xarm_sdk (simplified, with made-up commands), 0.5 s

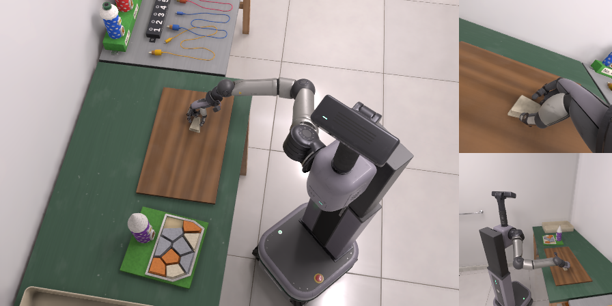R 229 -578 947, 43 29 -85, 56 -83 0, 21, tips 13 16 105, 13 63 105, 5 36 63, -8 34 56. Base. Camera 700 300 2614, -26 -37 -89, -80 60 -1
arm.set_servo_cartesian([228.8, -577.7, 946.9, 179.9, -31.2, 33.8])
arm.set_gripper_position(226)
arm.move_thumb(12.8, 15.9, 104.9)
arm.move_index(12.7, 63.3, 105.3)
arm.move_middle(5.5, 36.5, 62.7)
arm.move_ring(-8.2, 34.0, 55.9)
base.move(0.0, 0.0, 0.0)

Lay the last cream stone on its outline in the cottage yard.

arm.set_servo_cartesian([228.9, -578.4, 941.4, 179.9, -31.2, 33.8])
arm.set_gripper_position(20)
arm.move_thumb(13.0, 27.4, 103.0)
arm.move_index(13.7, 52.6, 103.5)
arm.move_middle(5.5, 36.4, 59.7)
arm.move_ring(-8.2, 34.0, 52.5)
base.move(0.2, 0.0, 0.0)
